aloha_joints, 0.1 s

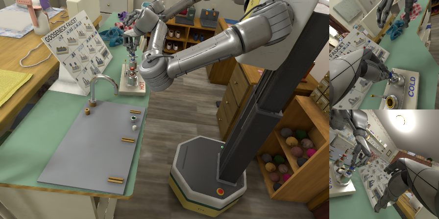R joints 59 66 -87 87 21 31 52, 697 -210 1032, 27 55 -79, 35 70 62, 104, tips 9 -10 133, 25 112 135, 6 113 135, -11 113 131. L joints 53 28 -61 107 30 -77 55, 633 -26 984, 2 -1 -100, -89 45 -2, 0, tips 18 -46 135, 25 -55 135, 7 -56 135, -11 -44 66. Torso joints 815. Base. Camera 266 935 1479, 11 -75 -66, -96 -25 12
[0.918, 0.487, -1.070, 1.872, 0.518, -1.336, 0.954, 0.00, 0.018, -0.046, 0.135, 0.025, -0.055, 0.135, 0.007, -0.056, 0.135, -0.011, -0.044, 0.066, 1.025, 1.146, -1.520, 1.515, 0.369, 0.545, 0.903, 1.00, 0.009, -0.010, 0.133, 0.025, 0.112, 0.135, 0.006, 0.113, 0.135, -0.011, 0.113, 0.131, 0.815, 0.000, 0.000, 0.000]

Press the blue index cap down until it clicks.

[0.907, 0.482, -1.084, 1.852, 0.517, -1.327, 0.948, 0.00, 0.019, -0.058, 0.130, 0.025, -0.049, 0.133, 0.007, -0.052, 0.133, -0.011, -0.045, 0.063, 1.030, 1.143, -1.523, 1.509, 0.369, 0.548, 0.908, 1.00, 0.009, -0.010, 0.133, 0.025, 0.112, 0.135, 0.007, 0.113, 0.135, -0.011, 0.113, 0.131, 0.813, 0.000, 0.000, 0.000]
